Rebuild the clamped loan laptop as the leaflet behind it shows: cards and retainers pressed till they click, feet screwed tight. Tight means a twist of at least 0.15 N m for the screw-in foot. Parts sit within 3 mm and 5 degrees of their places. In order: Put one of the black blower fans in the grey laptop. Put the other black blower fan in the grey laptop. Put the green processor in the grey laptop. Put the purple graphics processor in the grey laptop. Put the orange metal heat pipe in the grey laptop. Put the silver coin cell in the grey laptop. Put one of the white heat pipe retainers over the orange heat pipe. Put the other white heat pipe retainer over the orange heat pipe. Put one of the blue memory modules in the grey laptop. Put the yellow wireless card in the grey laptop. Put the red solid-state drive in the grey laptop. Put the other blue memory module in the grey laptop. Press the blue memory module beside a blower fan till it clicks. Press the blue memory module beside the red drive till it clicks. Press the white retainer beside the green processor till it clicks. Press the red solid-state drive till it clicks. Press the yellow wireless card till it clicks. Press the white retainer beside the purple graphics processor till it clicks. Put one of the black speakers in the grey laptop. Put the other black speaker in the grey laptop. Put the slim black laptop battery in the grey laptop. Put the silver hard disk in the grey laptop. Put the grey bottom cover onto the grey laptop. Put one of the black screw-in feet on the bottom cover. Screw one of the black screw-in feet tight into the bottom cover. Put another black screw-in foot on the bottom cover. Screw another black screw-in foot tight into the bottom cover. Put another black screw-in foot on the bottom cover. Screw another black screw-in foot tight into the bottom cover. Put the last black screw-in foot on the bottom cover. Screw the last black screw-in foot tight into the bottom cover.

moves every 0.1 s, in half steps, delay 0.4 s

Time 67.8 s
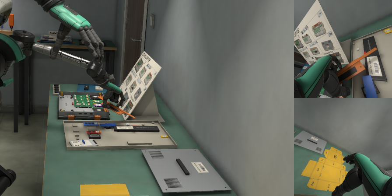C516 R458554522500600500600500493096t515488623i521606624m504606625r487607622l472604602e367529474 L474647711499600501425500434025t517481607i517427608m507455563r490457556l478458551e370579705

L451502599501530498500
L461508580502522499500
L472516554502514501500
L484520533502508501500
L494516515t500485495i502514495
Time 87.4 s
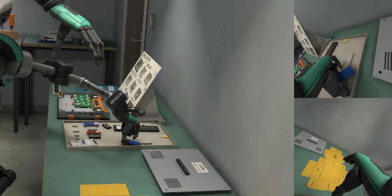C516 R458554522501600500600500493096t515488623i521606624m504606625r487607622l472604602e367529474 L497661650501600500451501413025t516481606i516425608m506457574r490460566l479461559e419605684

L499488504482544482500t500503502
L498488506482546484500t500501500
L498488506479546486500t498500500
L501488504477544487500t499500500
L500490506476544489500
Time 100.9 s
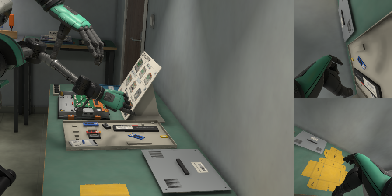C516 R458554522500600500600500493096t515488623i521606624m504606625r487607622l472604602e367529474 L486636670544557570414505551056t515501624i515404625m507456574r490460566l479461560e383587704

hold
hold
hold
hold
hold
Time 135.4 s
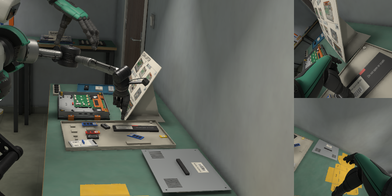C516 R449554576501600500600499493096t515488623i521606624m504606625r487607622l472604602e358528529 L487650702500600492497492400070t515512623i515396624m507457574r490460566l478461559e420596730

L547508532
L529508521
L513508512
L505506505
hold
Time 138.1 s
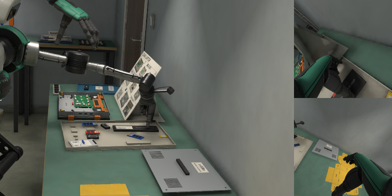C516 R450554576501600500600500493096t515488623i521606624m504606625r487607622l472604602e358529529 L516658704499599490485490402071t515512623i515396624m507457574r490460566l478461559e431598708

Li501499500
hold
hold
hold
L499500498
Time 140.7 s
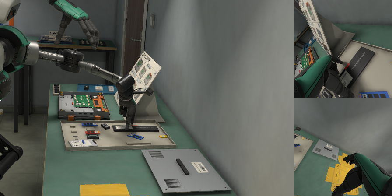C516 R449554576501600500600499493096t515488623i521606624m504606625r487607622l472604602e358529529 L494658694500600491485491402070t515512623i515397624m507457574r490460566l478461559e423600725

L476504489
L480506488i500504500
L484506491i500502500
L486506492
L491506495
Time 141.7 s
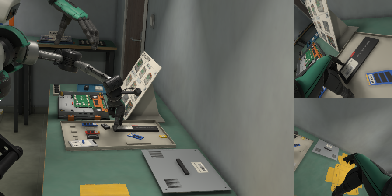C516 R449554576501600500600499493096t515488623i521606624m504606625r487607622l472604602e358528529 L482658688500600491485491402067t515512623i516404626m507457574r490460566l478461559e420600728

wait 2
Li499503500
hold
L500502500i499502500
L500498500
L500488500
L502480501498502499500t500494501i500503501
L502478507500508500500t500489501i500506500
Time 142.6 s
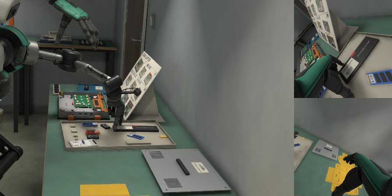C516 R449554576501600500600499493096t515488623i521606624m504606625r487607622l472604602e358528529 L482658688500600491485491402066t515512623i515405626m507457574r490460566l478461559e420600729

L504482516500516500500t500486501i500508493
L504490522502532499500t500488496i500506492
L505496526504550499500t500488490i501506486
L504498528505566497500t501488483i502509486
L504498530505576495500t501490486i502510490e449478554
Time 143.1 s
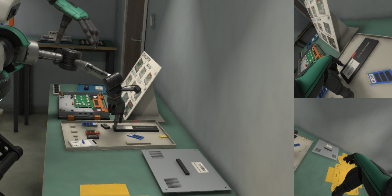C516 R450554576501600500600499493096t515488623i521606624m504606625r487607622l472604602e358528529 L482655688499600490482490402058t515506624i515409627m507457574r490460566l478461559e420599730

L504502530505580495500t501489492i501510496
L504504530504580495500t500490497i500506499
L503510528504574495500t500495499i500505500
L502514523502562494500i500503500
L501518517501544496500
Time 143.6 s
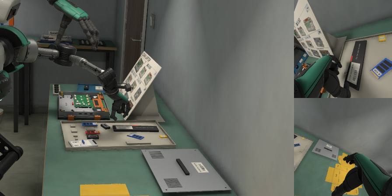C516 R450554576500600500600500493096t515488623i521606624m504606625r487607622l472604602e358529529 L483653694497600495444494417032t516487612i516423610m507457574r490460566l478461559e411595740

L499522510501528496500t500499500
L498520506499514498500t501496500i500501500
L501512502t500499499i500502499
L502506501t500499500i500501500
Li500501500
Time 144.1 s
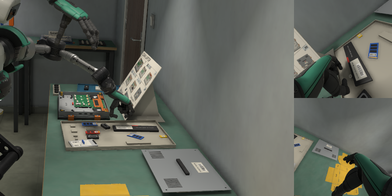C516 R449554576501600500600499493096t515488623i521606624m504606625r487607622l472604602e358529529 L484656702499600501404500471018t517477606i517432608m507457574r490460566l478461559e397593751

Lt500497499i500503499m500500499r500500499l501500499
Lt500499500i500499500m500500501r500500501l501500500
Lt501499500i500499500r500500501
Ll500500501
hold
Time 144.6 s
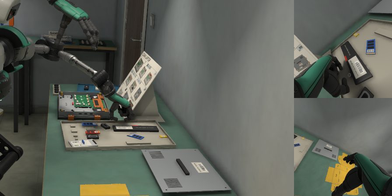C516 R449554576501600500600499493096t515488623i521606624m504606625r487607622l472604602e358529529 L484659703500600500403500477014t517474606i517434607m507457574r490460566l479461559e396593751

hold
L494496498500502500500t500496500i500503500
L490492497500508500500t500498500i500502500m500500499r500500499l500500499
L488492497500522500500l500501500
L489494495500540500500i500501500l500501500
L487498496500558500500t500498499i501503499m500500498r500500498l500500499
L485498496500570500500t500501500i500501500m500500501r499500500l500499500
L485498496500576500500t500498499i500502499m500500499r500500499l500499499
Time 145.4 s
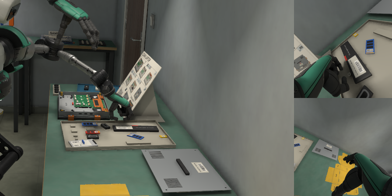C516 R450554576501600500600500493096t515488623i521606624m504606625r487607622l472604602e358529529 L483659702500600500402500480010t518471606i518435607m507457574r490460566l479461559e395593752

L487498496500578500500t500500501i500499501m500500501r500500501l500500501
L488500499500578500500t500498500i500501500
L490500497498578499500t500500501i500499501r500500501e516498494
L489500495498582499500
L489496495500586500500
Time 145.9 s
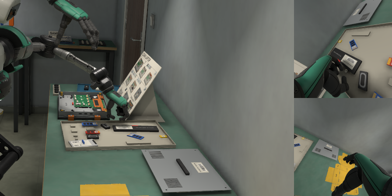C516 R449554576501600500600499493096t515488623i521606624m504606625r487607622l472604602e358529529 L479658701500600501406500533009t518470606i518437607m507457573r490460565l478461559e388591755

L488498492500590500500
L488500490499590502500
L492500492499590502500
L502500494500592500500e572512452
L509500496500592500500
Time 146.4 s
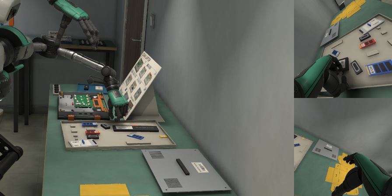C516 R449554576501600500600499493096t515488623i521606624m504606625r487607622l472604602e358529529 L476658700500600501453499588008t518469607i518436608m507457574r490460566l478461560e392591753

L515500498500590500500
L515500498502590501500
L515500500502590501500e568496420
L516500500502584499500
L516500500502572499500
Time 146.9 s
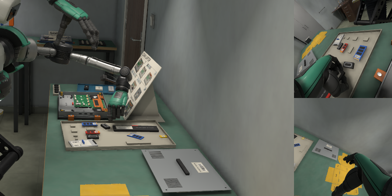C516 R449554576501600500600499493096t515488623i521606624m504606625r487607622l472604602e358529529 L476658699501600500534500594008t518469607i518436608m507457574r490460566l478461560e409595742

L516502502504558499500
L518502503504538499500
L516504502502520501500
L510506501502508501500
L504506499
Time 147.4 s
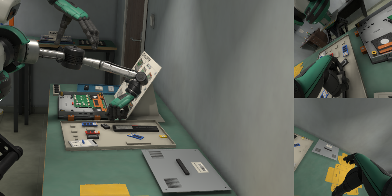C516 R449554576501600500600499493096t515488623i521606624m504606625r487607622l472604602e358528529 L480658698500600499590500544008t518469607i518436608m507457574r490460566l478461560e425596723

hold
hold
hold
hold
hold
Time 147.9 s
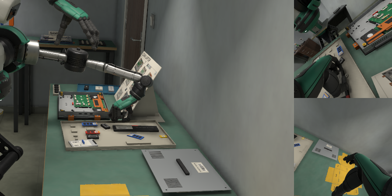C516 R450554576501600500600499493096t515488623i521606624m504606625r487607622l472604602e358529529 L483659698500600500596500527008t518469607i518436608m507457574r490460566l478461560e429596714

L499508502500502500500
L501518502
L500524500500502500500
L500524500500502500500
L500518500
L500510500
L500504500
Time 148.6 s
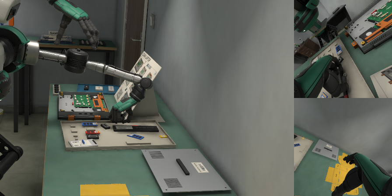C516 R449554576501600500600499493096t515488623i521606624m504606625r487607622l472604602e358529529 L483662699500600500597500526008t518469607i518436608m507457574r490460566l478461560e429597713

hold
hold
hold
Lt500497500i500502501
Lt500495500i500505501
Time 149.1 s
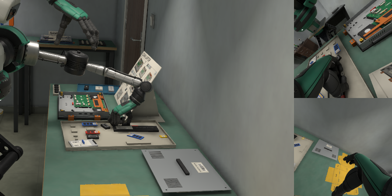C516 R449554576501600500600499493096t515488623i521606624m504606625r487607622l472604602e358528529 L483665699500600500597500525008t518469607i518436607m507457574r490460566l478461560e430599711

hold
Li500505500
Lt500503500i500501500
Lt500501499i500502499m500500499r500500499l501500499
Lt500498498i500503498m500500497r500500497l501500497
hold
Li500503499m500500497r500500497l501500497
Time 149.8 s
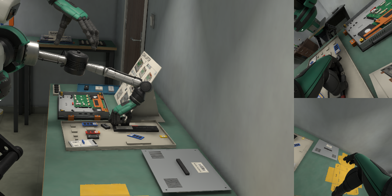C516 R449554576501600500600499493096t515488623i521606624m504606625r487607622l472604602e358529529 L483665698500600500597500525002t518465607i518441608m507457574r490460566l478461560e430599711

Lm500500497r500500497l501500498
Lm500500497l500500498
L500500500t500497499i500504499m500500497r500500497l500500498
Lm500500497l500499498
hold
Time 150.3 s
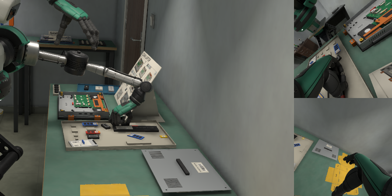C516 R449554576501600500600499493096t515488623i521606624m504606625r487607622l472604602e358529529 L483665699500600500597500525002t518466606i518442607m507457571r490460563l479461557e430599711

L500494500m500499498r500499499l500499499
L499486502
L499476502
L499466502i501504498r499499499l500499499
L497454503500494500500
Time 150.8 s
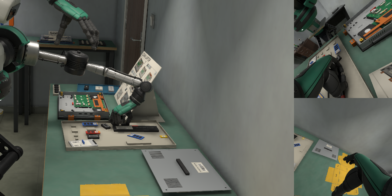C516 R449554576501600500600499493096t515488623i521606624m504606625r487607622l472604602e358529529 L483665699500600500597500525002t517466606i518442607m507457566r491460559l479460553e430599711

L490448514500482500500e484472543
L469454543500464500500
L450466575500448500500
L432480599500430500500
L423492611498416499500
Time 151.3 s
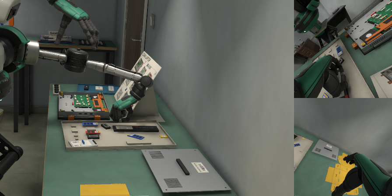C516 R450554576501600500600500493096t515488623i521606624m504606625r487607622l472604602e358529529 L483658699500600500596500527002t517466606i519442608m507456565r490459558l478459552e429596715

L420498615498412499500
L423500611498414501500
L432504599499428502500
L443510584500446500500
L461518558500468500500
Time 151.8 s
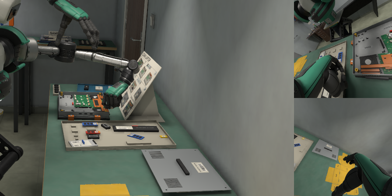C516 R450554576500600500600500493096t515488623i521606624m504606625r487607622l472604602e358529529 L469650719501600501570499571002t517466606i519442608m507456565r490459558l478459552e409592743

L478524535500484500500
L492522514500494500500
L497514503
hold
hold
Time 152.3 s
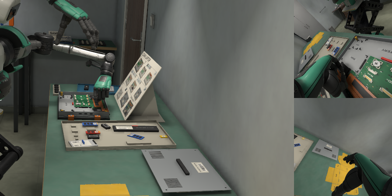C516 R449554576501600500600499493096t515488623i521606624m504606625r487607622l472604602e358529529 L453653743500600501519499598002t517466606i519442608m507456565r490459558l478459552e382588757

hold
hold
Lt501498500r500499499
hold
hold
L500504500t500496499i500505498
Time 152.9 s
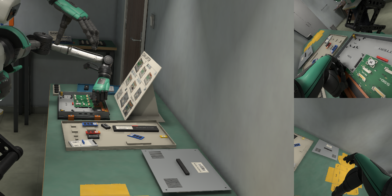C516 R449554576501600500600499493096t515488623i521606624m504606625r487607622l472604602e358529529 L452656745500600501516499599002t517466606i519442608m507456565r490459558l478459552e381588757

L500508500
L498510499
L498506499
hold
hold
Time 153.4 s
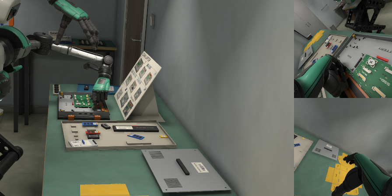C516 R449554576501600500600499493096t515488623i521606624m504606625r487607622l472604602e358529529 L452656745500600501517499599002t518466607i518443608m507456565r490458557l478459552e381588757

hold
hold
hold
Lt500498500i500502499
Lt500499500i500501500
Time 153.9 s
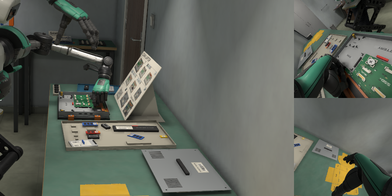C516 R449554576501600500600499493096t515488623i521606624m504606625r487607622l472604602e358529529 L452657745501600501517499599002t518466606i518443608m507456565r490458557l478459552e381589757

Lt500501500i500499500
Lt500502500i500498500
L500500500t500503500i500498499
Lt500503500i500497500
Lt500505500i499494499m500501504r500501502l500501502
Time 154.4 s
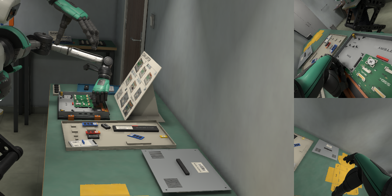C516 R449554576501600500600499493096t515488623i521606624m504606625r487607622l472604602e358529529 L452657745500600501517499599002t518466607i518442608m507456565r490458557l478459552e381589757

Lt500503500i499494500m500500506r500501504
Lm500500506l501502505
Lm499500505
Lr500502503l501501504
Lm500500502r500502503l500500502
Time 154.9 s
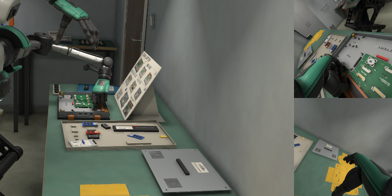C516 R449554576501600500600499493096t515488623i521606624m504606625r487607622l472604602e358529529 L452658745500600501517499599007t518470607i518439608m507456565r490458557l478459552e381589757

Lr500501503l500500502
Lm500500501
hold
Lr500499501
Lr500499501
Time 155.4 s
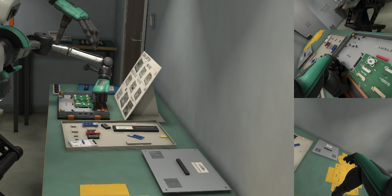C516 R449554576501600500600499493096t515488623i521606624m504606625r487607622l472604602e358529529 L452658745500600501517499599012t518472607i517434608m506456573r490461563l479461558e381589757

hold
Lr500500501
L500494500t499505500i500495500
L500486500t498508500i499492500
L503478497500496500500
L507472490500490500500
L518472472500476500500
L533478451500458500500
L546488432500440500500
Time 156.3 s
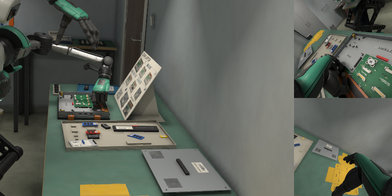C516 R449554576501600500600499493096t515488623i521606624m504606625r487607622l472604602e358529529 L452657745500600501517499599016t517475607i517431608m506457574r490460566l479461559e381588757

L553494422500426500500
L553498422500418500500
L550500425501414498500
L547500430499418498500
L541498435499424498500
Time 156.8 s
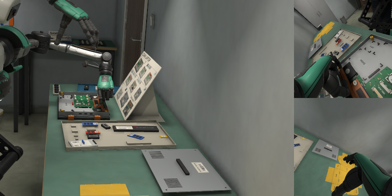C516 R449554576501600500600499493096t515488623i521606624m504606625r487607622l472604602e358529529 L458651735500600501487499599024t516480607i516426608m506457574r490460566l479461559e378587758

L538498440501430498500
L537500442501432498500
L539500444501432498500e544506490
L539500444501428498500
L545496438501420498500
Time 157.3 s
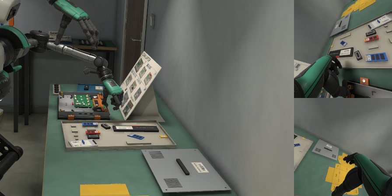C516 R449554576501600500600499493096t515488623i521606624m504606625r487607622l472604602e358529529 L471651716499600501423498564024t516480607i516426608m506457574r490460566l479461559e377587758

L547500430501414498500
L552500425502412499500
L553502423502410499500e627526405
L554502420502412501500e624522383
L554504420502416501500e610522369
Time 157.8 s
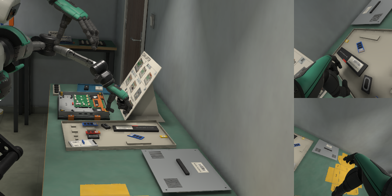C516 R449554576501600500600499493096t515488623i521606624m504606625r487607622l472604602e358528529 L482650701499600500400499503024t516480607i516426608m506457574r490460566l479461559e391590754

L548518424502426501500e587524367
L538532438502442501500
L520540464502464501500
L506534485500482500500
L501522498500492500500
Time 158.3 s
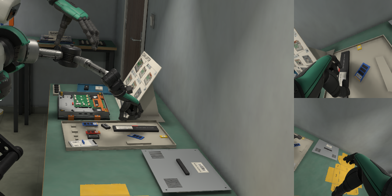C516 R450554576501600500600499493096t515488623i521606624m504606625r487607622l472604602e358529529 L495650682500600500423500436024t516480607i516426608m506457574r490460566l479461559e422596728

L500512500
hold
hold
hold
hold
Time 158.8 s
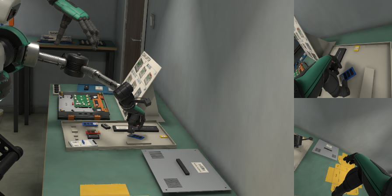C516 R450554576501600500600499493096t515488623i521606624m504606625r487607622l472604602e358529529 L502658671500600500452500412024t516480607i516426608m506457574r490460566l479461559e430601709

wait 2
L500508500
L500518500
L500524500
L500524500
L498518499500502500500
